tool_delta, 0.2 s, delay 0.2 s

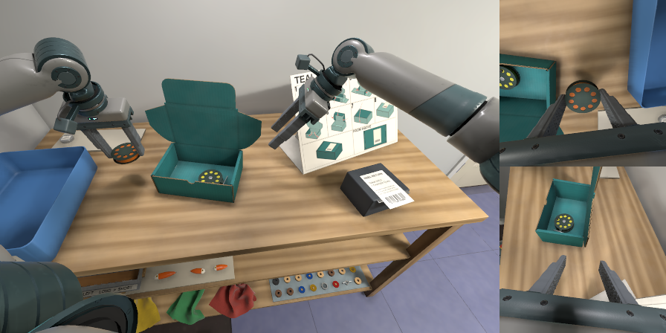R 77 386 519, -55 83 8, 15 0 99, 70. L -336 407 469, -4 97 24, -99 0 -13, 71. Base. Head 24 44. Camera 530, 1 70 71, 100 -1 0

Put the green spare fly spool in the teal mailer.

R499501500 L491371500501502502493 B500500500 E501500
